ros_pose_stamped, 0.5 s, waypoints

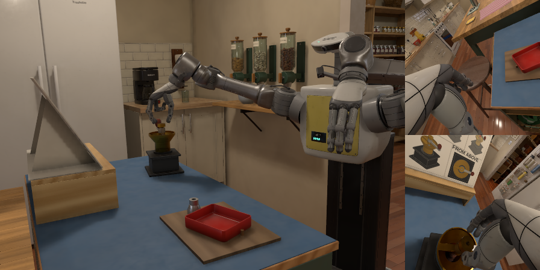R 595 -442 206, 0 0 -100, 66 -75 0, 37, tips 14 24 134, 25 78 136, 7 77 135, -11 43 71. L 559 272 212, 0 0 -100, -94 -35 0, 104, tips 9 10 133, 25 -112 135, 6 -113 135, -11 -113 131. Base. Camera 1326 688 390, -63 -76 -18, -77 64 -4
right_pose: {position: {x: 0.5948, y: -0.4417, z: 0.2058}, orientation: {x: -0.935, y: -0.354, z: 0.002, w: 0.000}}
right_gripper: {position: 0.0372}
right_thumb: {thumb_x: 0.0142, thumb_y: 0.0241, thumb_z: 0.1338}
right_index: {index_x: 0.0254, index_y: 0.0776, index_z: 0.1356}
right_middle: {middle_x: 0.0068, middle_y: 0.0774, middle_z: 0.1354}
right_ring: {ring_x: -0.0111, ring_y: 0.0432, ring_z: 0.0711}
left_pose: {position: {x: 0.5594, y: 0.2722, z: 0.2116}, orientation: {x: 0.822, y: -0.570, z: 0.001, w: 0.000}}
left_gripper: {position: 0.1037}
left_thumb: {thumb_x: 0.0088, thumb_y: 0.0099, thumb_z: 0.1331}
left_index: {index_x: 0.0249, index_y: -0.1124, index_z: 0.1349}
left_middle: {middle_x: 0.0065, middle_y: -0.1126, middle_z: 0.1353}
left_ring: {ring_x: -0.0113, ring_y: -0.1132, ring_z: 0.1313}
base: {forward: 0.0000, left: 0.0000, turn_left: 0.000}

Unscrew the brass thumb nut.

right_pose: {position: {x: 0.5951, y: -0.4418, z: 0.1916}, orientation: {x: -0.935, y: -0.354, z: 0.001, w: 0.000}}
right_gripper: {position: 0.0339}
right_thumb: {thumb_x: 0.0142, thumb_y: 0.0261, thumb_z: 0.1338}
right_index: {index_x: 0.0254, index_y: 0.0736, index_z: 0.1356}
right_middle: {middle_x: 0.0068, middle_y: 0.0743, middle_z: 0.1354}
right_ring: {ring_x: -0.0106, ring_y: 0.0433, ring_z: 0.0713}
base: {forward: 0.0000, left: -0.0002, turn_left: 0.000}
